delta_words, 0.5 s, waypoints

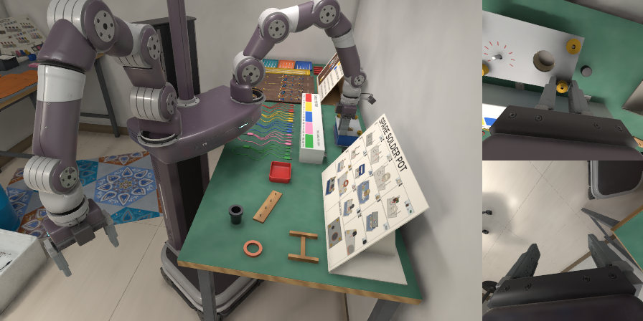R -329 542 403, 0 100 0, 70 0 71, 94. L 422 605 1062, 0 100 0, -14 -1 -99, 27. Base. Camera 1482, 0 58 81, 100 0 0

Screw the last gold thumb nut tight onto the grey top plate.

R tipaway 0 L right 0 close 27 B500500500
